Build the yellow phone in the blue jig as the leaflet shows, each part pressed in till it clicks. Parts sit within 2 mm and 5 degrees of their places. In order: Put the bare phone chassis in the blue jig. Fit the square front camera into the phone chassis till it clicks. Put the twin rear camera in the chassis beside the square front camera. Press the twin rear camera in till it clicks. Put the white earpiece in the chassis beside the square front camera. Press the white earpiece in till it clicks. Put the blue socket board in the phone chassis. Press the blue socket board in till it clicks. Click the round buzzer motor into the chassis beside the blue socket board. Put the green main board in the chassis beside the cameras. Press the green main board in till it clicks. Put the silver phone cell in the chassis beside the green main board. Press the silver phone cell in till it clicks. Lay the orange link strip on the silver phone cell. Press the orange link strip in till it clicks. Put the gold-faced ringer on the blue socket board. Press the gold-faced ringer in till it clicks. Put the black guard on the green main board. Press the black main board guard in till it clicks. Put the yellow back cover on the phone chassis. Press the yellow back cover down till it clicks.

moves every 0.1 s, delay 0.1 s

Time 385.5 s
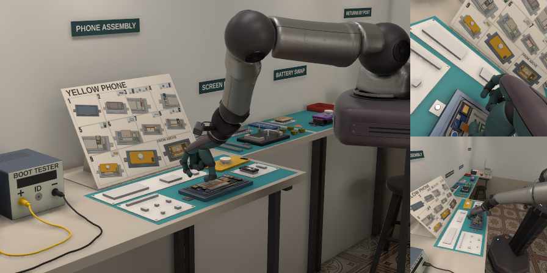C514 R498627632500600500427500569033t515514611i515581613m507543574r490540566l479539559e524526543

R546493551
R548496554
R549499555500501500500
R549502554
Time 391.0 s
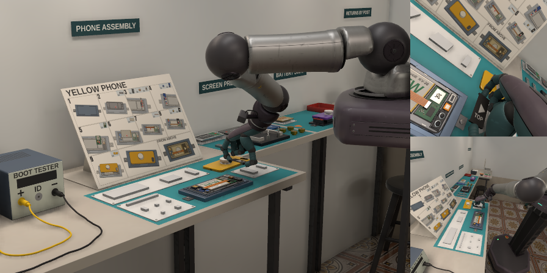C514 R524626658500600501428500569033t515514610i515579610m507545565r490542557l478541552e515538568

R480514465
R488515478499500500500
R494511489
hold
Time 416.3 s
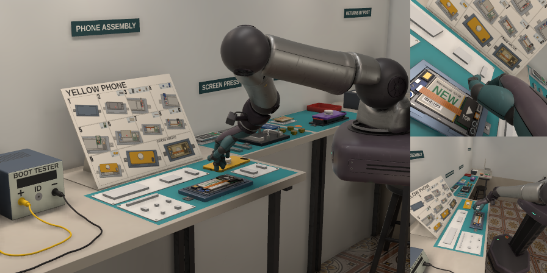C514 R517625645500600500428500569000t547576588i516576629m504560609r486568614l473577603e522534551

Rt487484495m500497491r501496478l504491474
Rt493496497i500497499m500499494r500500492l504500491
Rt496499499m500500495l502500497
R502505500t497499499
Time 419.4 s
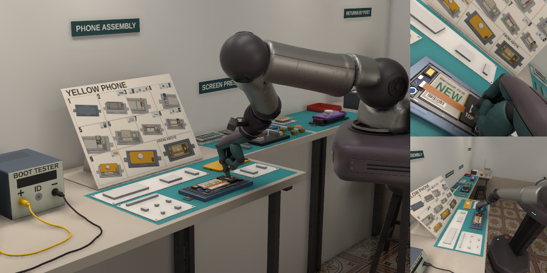C514 R518628644499600501428499569000t521544581i517547624m506544575r490540566l478539560e522537551

R503519499
R503519498i499503501
Ri499503501
hold
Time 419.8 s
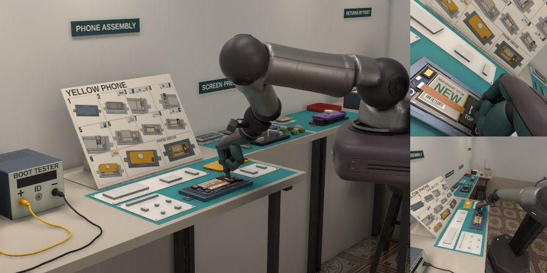C514 R517629645498600501428498570000t521543580i518544623m506544575r490540566l478539560e521538552

R504516496
R504507496
R504497496i499505502
R503487497
R503479498i499506502
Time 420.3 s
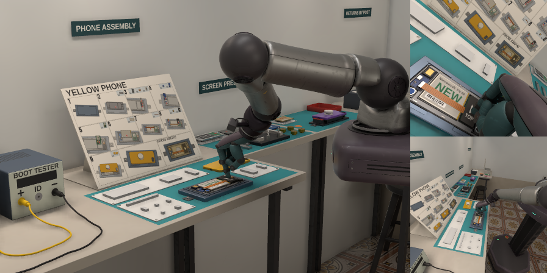C514 R518628644499600500428499569000t521544581i517547624m506544575r490540566l478539560e522538551

R502479500i499504501
Ri500499500
R502494501
hold
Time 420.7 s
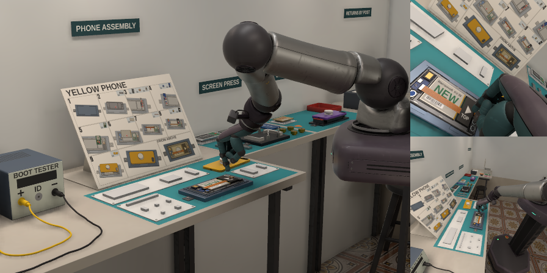C514 R518623643500600500428500569000t521544581i517550625m506544575r490540566l478539560e523532550

hold
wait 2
Rt500500508i499508503m500500504
Rt498491529i500528505m499505522
Rt495467542i501545502m499524542
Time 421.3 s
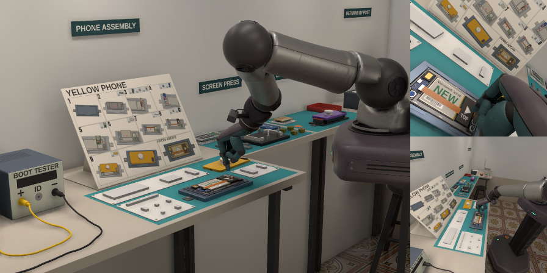C514 R518623643500600500428500569000t521544585i517553626m506543577r490540566l478539560e524532550

Rt495449533i504542499m501554544l501500500
Rt496455514i504530495m502552526
Rt498472500i503515496m501538507
Ri504509498m500517500
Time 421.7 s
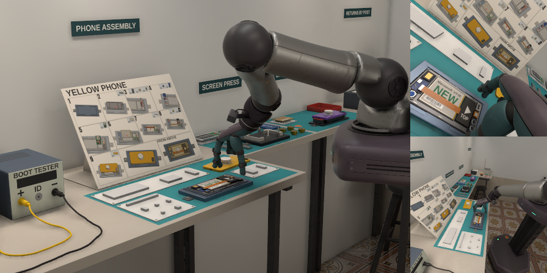C514 R518623643500600500428500569087t515495625i520599626m506595626r490540566l478539560e524532550

hold
hold
hold
hold
R501493507500499500500t500510501i500492501m500494499
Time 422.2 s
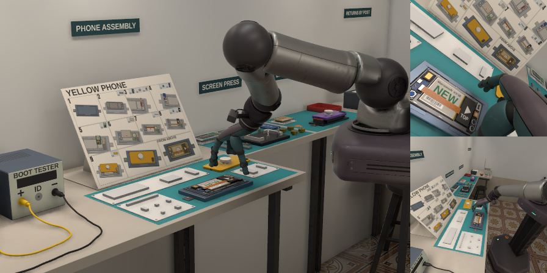C514 R518623643500600500428500569096t515488623i524606624m506606626r490540566l478539560e524532550

R501487516t500516501i500484501m500488499
R501482531500497500500t500515501i500485501m500488500
R501482544500495500500t500512500i500488500m500487500
R500485555500492500500t500512500i500488500m500487500
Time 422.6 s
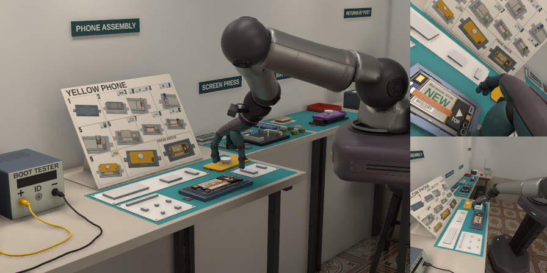C514 R518619649500600500427500568074t515504624i524590625m506594625r490540566l478539560e523530554

R500489562500491500500t500507500i500496500m500488500e486506566
R501493565500490500500t500505500i500495500m500495500e489511572
R501497566500490500500t500503500m500496500e493514574
R502502566500489501500t500503500m500499500r500500499l500501499e496516573
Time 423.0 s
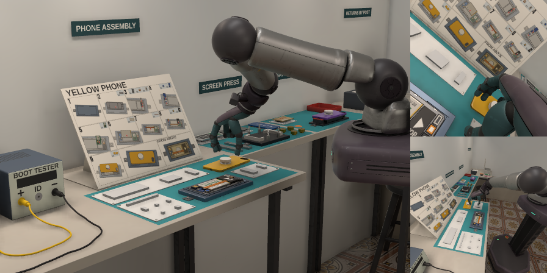C514 R517616667501600500420500560054t515513624i524581625m506582625r490540566l478539560e518530573

R501508564500490501500t500501500m500498500r500500501l500501500e500519571
R501514556500491501500t500503500i500497500m500498500r500500499l501500500e503521563
R501520547500492500500t500499500i500499500m500499500r500500501e504522552
R501522532t500499500e504521538
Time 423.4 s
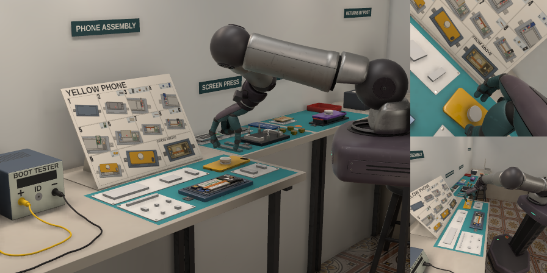C514 R517618687500600500414500551049t515515624i524578625m506580625r490540566l479539560e517536595

R501522520t500499500i500501500
R501516509
R501508504501499501500
hold
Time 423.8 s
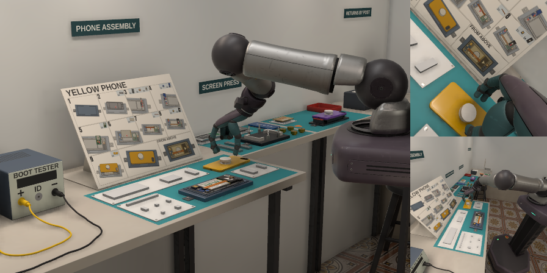C514 R517625694500600500412501548050t515514624i524579625m506580625r490540566l479539560e518541605

hold
R501500500500500500500
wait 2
R500506499
R500513498
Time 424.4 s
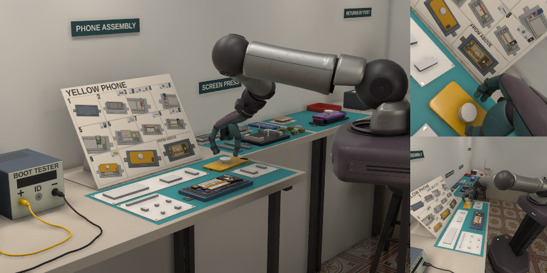C514 R517625694500600500412500548050t515514624i524579625m506580625r490540566l479539560e519542606

R500517498
R500516499
R500511499
hold
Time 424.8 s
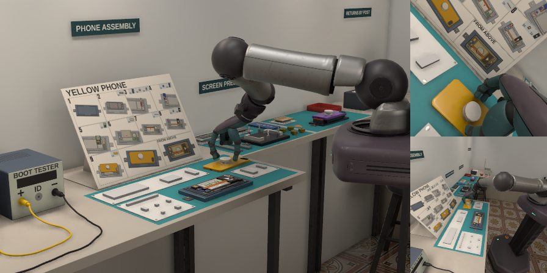C514 R517630694500600500412500548050t515514624i524579625m506580625r490540566l479539560e518544606

hold
hold
Rt500505500i500495500m500495500
hold
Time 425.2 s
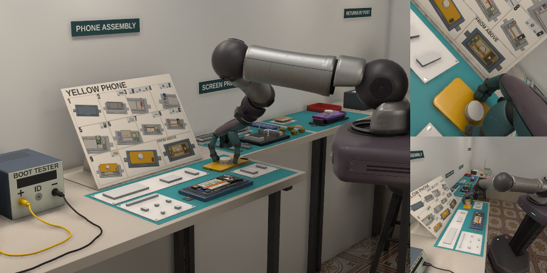C514 R517631693500600500412500548050t515514624i524579625m506579625r490540566l479539560e518545607

hold
Rt500505500i500495500m500496500
Ri500495500m500496500
Rt500504500i500494500m500496500
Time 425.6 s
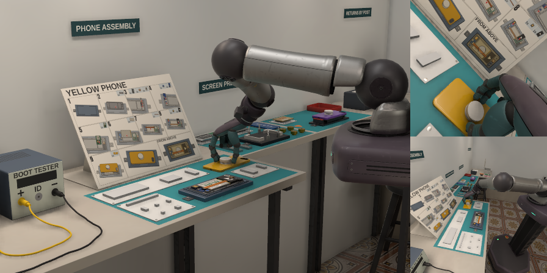C514 R517631693500600500412500548040t515519625i524574626m506573625r490540566l479539560e518545607

R501501500t500505500i500494500m501496500
Rt500505500i500494500m501496501
Rt500505500i500493500m500496501
Rt500500499i500493500m500495500
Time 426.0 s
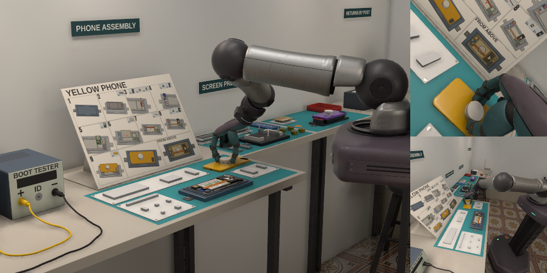C514 R517631693500600500412500548032t515522625i524569626m507568626r490540566l479539560e518545607

Rt500503499i500497499m500498499
Rt501508499i499496499m500498499r500500499l500500499
Rt501512498m500498498r500500497l500500497
Ri499495499m500497499
Rt501510498r500500497l501500497
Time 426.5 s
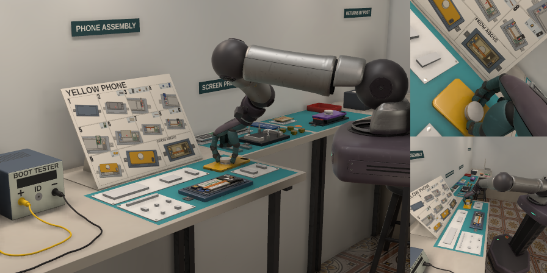C514 R517631693500600500412500548030t515522625i524567626m507567625r490540565l479539559e518545607

Rr500500497l501501497
Rr500500497
hold
Rr500501497l500501498
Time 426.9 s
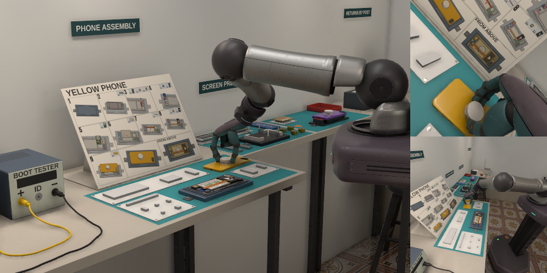C514 R517631693500600500412500548030t515522624i524567626m507566625r490540561l479540555e518545607

R501499499
R501492498
R500482494e498492489
R498471484r499501499l500501499
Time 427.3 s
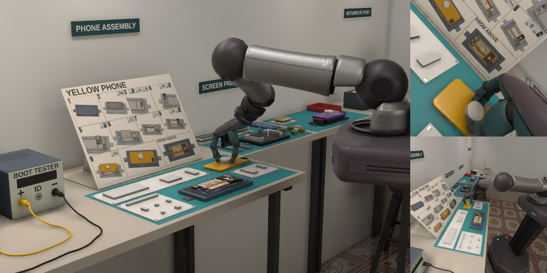C514 R517630693500600500412500548029t515523624i524567626m507567625r490541559l479541553e518544607

R496464471500501500500
R494464457
R493469446500502500500e497473441
R492477439500502500500e499477434
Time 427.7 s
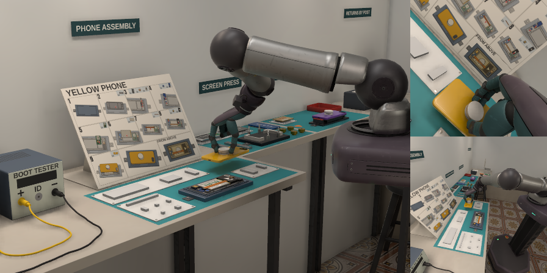C514 R515620684500600500413500549029t515523624i524567626m507567625r490541558l478542552e517538598

R491483435500502500500e503481431
R491490434499503500500e507483431
R491495433e511485430
R491501433499503500500e515489431
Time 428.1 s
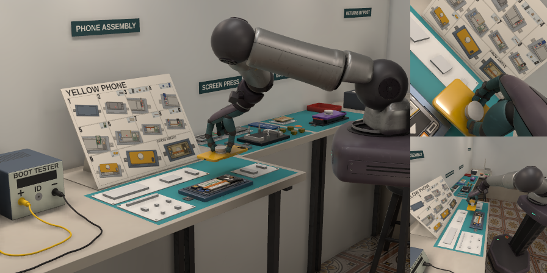C514 R512615664500600500414500551029t515523624i524567626m507567625r490541558l478542552e518531577

R491506434e517494432
R492513439500502500500e518499438
R494518446500502499500
R496522460
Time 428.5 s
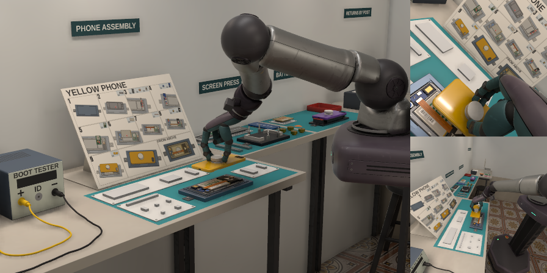C514 R509617644500600500415500553029t515523624i524567626m507567625r490541558l478542552e523528556

R498523474
R499517487
hold
hold
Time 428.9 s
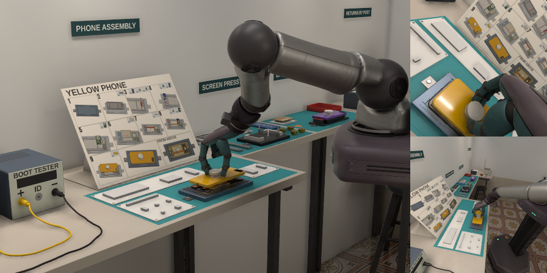C514 R508623635501600500416501554029t515523624i524567626m507567625r490541558l478542552e526531546

R501501500
hold
hold
R501503500500500502500
R501506500
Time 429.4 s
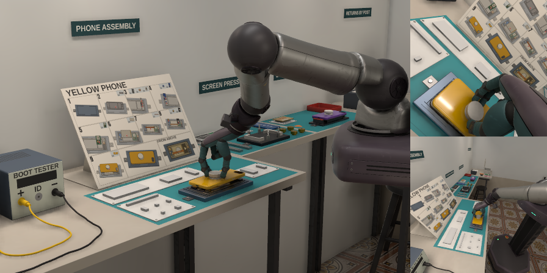C514 R508624635501600500416501554029t515523624i524567626m507567625r490541558l478542552e526532546

R501508499500501502500
R501508500
hold
hold
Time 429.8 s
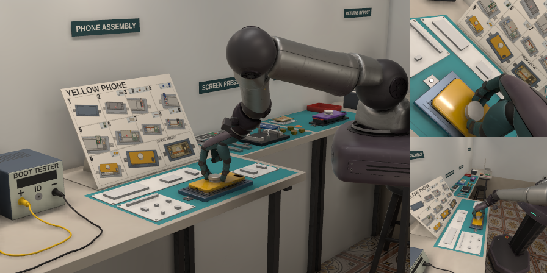C514 R508626635499600500416499555029t515523624i524567626m507567625r490541558l478542552e525534546

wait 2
Rt500506499i499496499m500497499
Rt500502500i500498500m500499500
Rt500499500i500501500m500501500
Rt500497500i500503500m500503500
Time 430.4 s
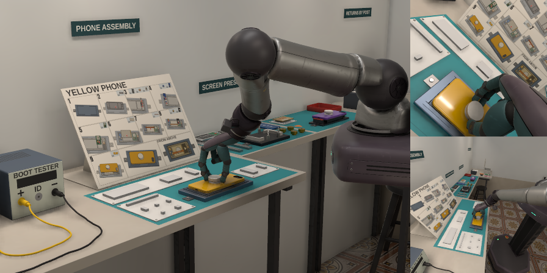C514 R508627635499600500416499555031t515522625i524568626m507567626r490541558l478542552e525535546

Rt500495500i500505500m500505500
Rt500492500i500511499m500511500r500500503l500499502
Rt500496500i500508500m500508500r500500504l501497503
Ri500504500r500499503l500499503
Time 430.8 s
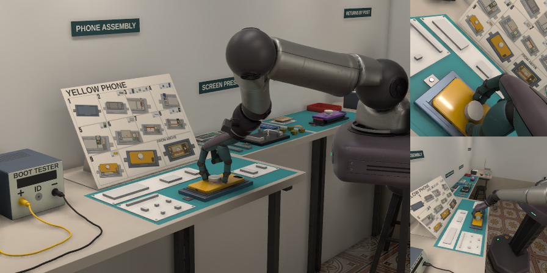C514 R508627635499600500416499555045t515516625i524576626m507576626r490541559l478541553e525535546

Rr500500502
Rr500500502l500500502
hold
Rr500500502l500500502
Rr500500502
Rr500500502l501500502
hold
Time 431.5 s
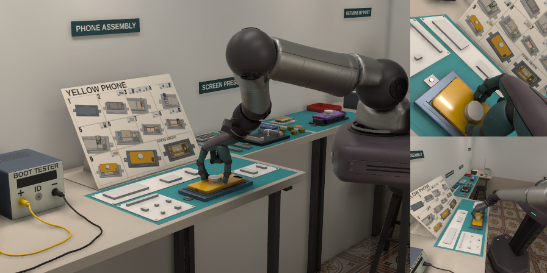C514 R508627635499600500416499555048t515515625i524578626m507578626r490541565l478540558e525535546

Rr500499501
Rr500499501l500499501
hold
R502495501
R504490502
R507485504
R510484506500500499500
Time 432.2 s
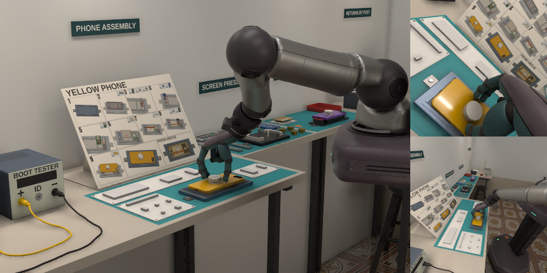C514 R508625635499600500416499555048t515515625i524578626m507578626r490540566l478539559e525534546

R509488505
R506493504
hold
hold
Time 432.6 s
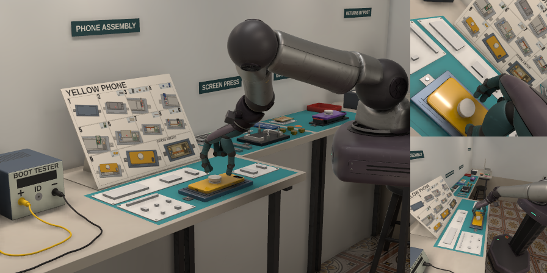C514 R511622636500600500416500555048t515515625i524578626m507578626r490540566l478539559e526531547

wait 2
Rt505502500i500504499
Rt530517498i501521498m500512502r500500505l501500501
Rt550539486i502541490m499536500r499509535l500500514
Rt548559468i502554477m498557489r494552554l492523541
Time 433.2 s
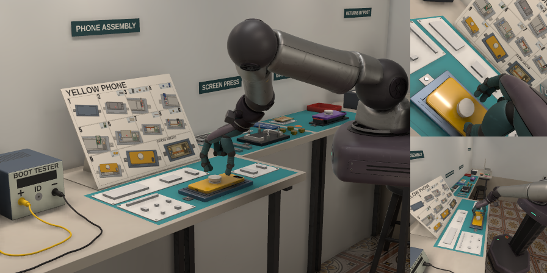C514 R511622636500600500416500555049t524519625i524585626m507581626r490540567l479539560e526531547

Rt519566456i501542475m498558476r493596530l481564537
Rt489555461m498538477r494588500l480581509
Rt486529478i500508492l488560485
Rt491509494i499499501m500503497l497523485
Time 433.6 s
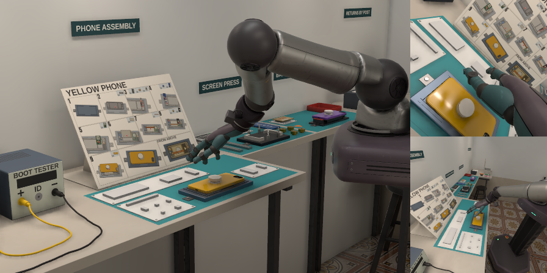C514 R511622636500600500416500555036t569592581i526640601m505648608r483625614l462597603e526531547

Rt499492507i494477519m499479515r501494504l501504496
Rt495478514i491445529m499431520r502458516l502484510
Rt483465513i492419521m501402488r505415497l510442512
Rt470457502i497430507m503420458r506416460l517423483
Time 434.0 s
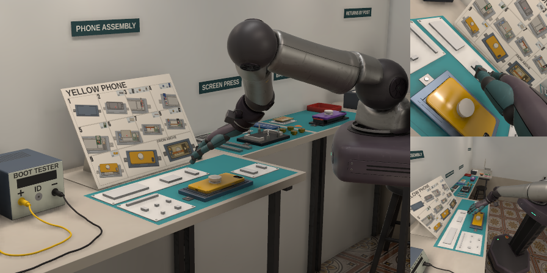C514 R511622636500600500416500555012t558594583i520618618m503624622r484624613l460616591e526531547

Rt471464493m503462456r506450451l514442462
Rt481477493m501492479l511477465
Rt490489496m500498493
Rt497497499m500500495r500500494l501499494
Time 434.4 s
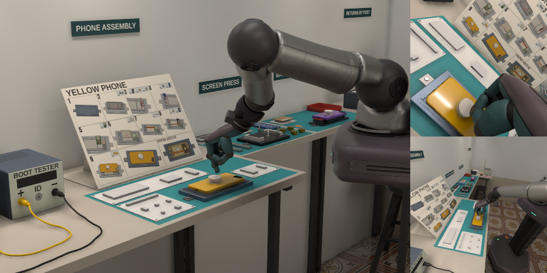C514 R511622636500600500416500555000t526549583i517550625m506544580r490540573l477539567e526531547

R501501500t497498499i500499500r500500495l500500496
R501504499l500501496
R500507499
R500508499
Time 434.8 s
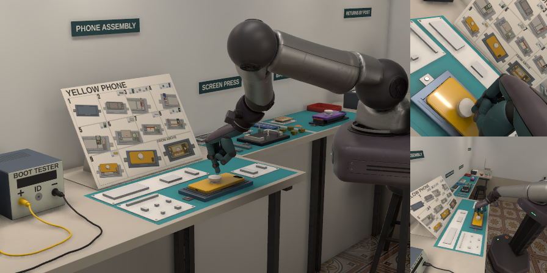C514 R511622636500600500416500555000t521545581i517549625m506544575r490540567l478538560e526531547

R500510500
R501513500
R502517500
R503519499
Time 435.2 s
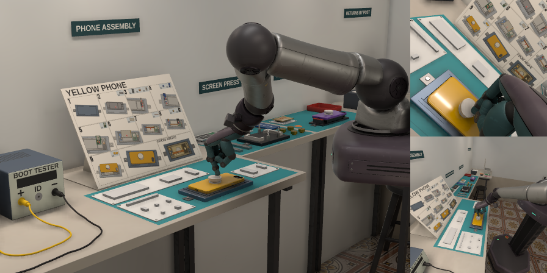C514 R510624636499600501416499555000t521544581i518546624m506544575r490540566l478539559e525533547

R504520498i499503501
hold
R505519497499499497500i499505502
R505519497i499506502
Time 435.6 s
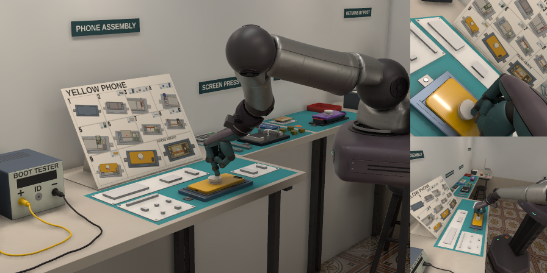C514 R509624637497600501417497555000t521544581i518543623m506544575r490540566l478539559e524534547

R505513497
R505502497
R504492497i498509503
R503482498i499507502
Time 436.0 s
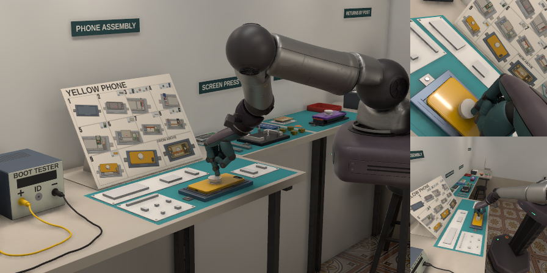C514 R510624636499600500416499555000t521544581i518546624m506544575r490540566l478539559e525533548

R502478500i499506502e508484494
Ri500499500e506488496
R502490501i500497499
Ri501496499
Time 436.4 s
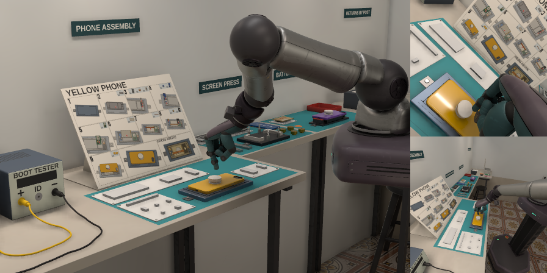C514 R510619636500600500416500554000t521544581i517551625m506544575r490540566l478539559e527528546

hold
hold
hold
R504485499
R508470497
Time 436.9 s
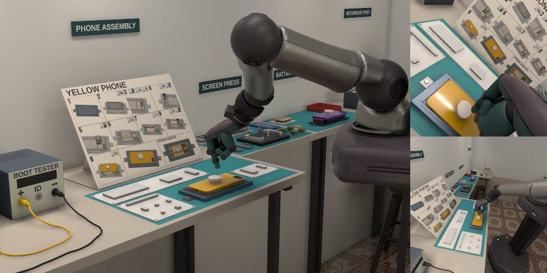C514 R510619636500600500416500554000t521544581i517548625m506544575r490540566l478539559e527528546

R515453493
R523443489e534455482
R529439486e541454478
R533441483e546458475
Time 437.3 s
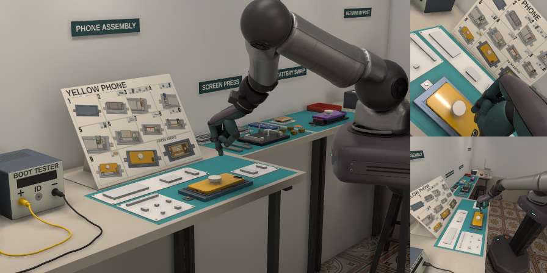C514 R514607634500600500416500554000t521544581i517548625m506544575r490540566l478539559e533518543

R533448483e544466475
R529458485e539476478
R520472490
hold
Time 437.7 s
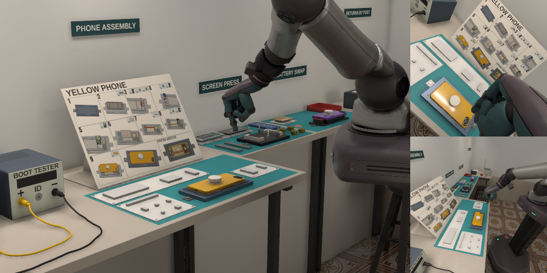C514 R523590629500600500416500554000t521544581i517548625m506544575r490540566l478539559e547506535

hold
hold
R502500501
hold
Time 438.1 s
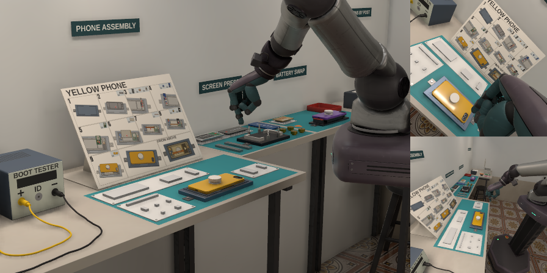C514 R526586627500600500416500555000t521544581i517548625m506544575r490540566l478539559e551505533

hold
Rt500500508i499508503m500500504r500500501
Rt498491529i499527505m499504522r500499513l501498506
Rt496467542i501546502m498528543r498508537l500500526
Rt495449533i503544498m498551543r497544553l497525546
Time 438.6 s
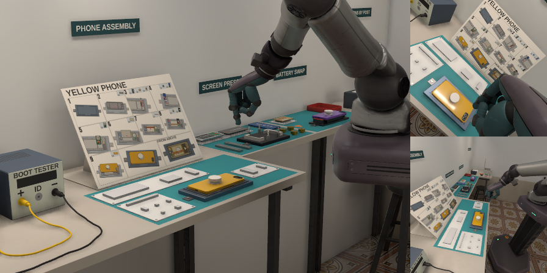C514 R526586627500600500416500554000t520541600i516565628m505545590r490539575l478537563e551505533

Rt497455514i502532495m499551526r497561541l491558539
Rt498472499i503515496m500536507r498551516l495559517
Rm500518501r501528500l498541495
Rt500495499m500508500r501513498l501514494
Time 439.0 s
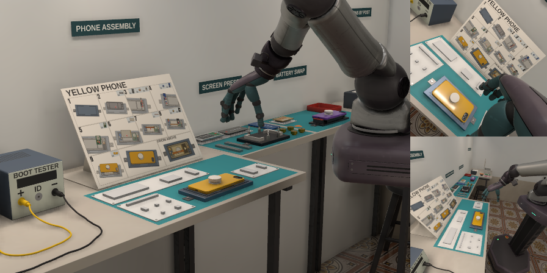C514 R526586627500600500416500554096t515491623i520603625m504601625r487597623l471594608e551505533

Rt500498500l500507496
Rr500503499
hold
hold
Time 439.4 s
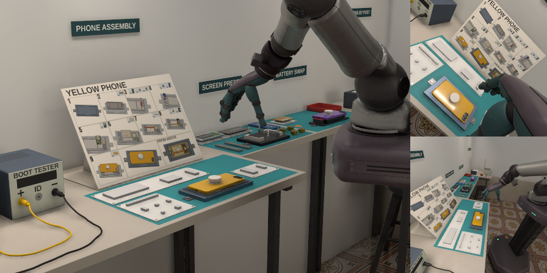C514 R526586627500600500416500554096t515487623i521603625m504606626r488607622l472604602e551505533

hold
hold
hold
hold
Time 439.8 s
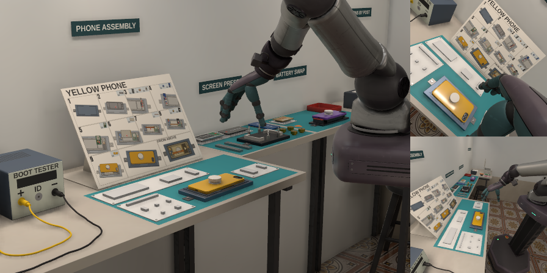C514 R526586627500600500416500554096t515487623i521603625m504606626r487607622l472604602e551505533

hold
hold
hold
hold
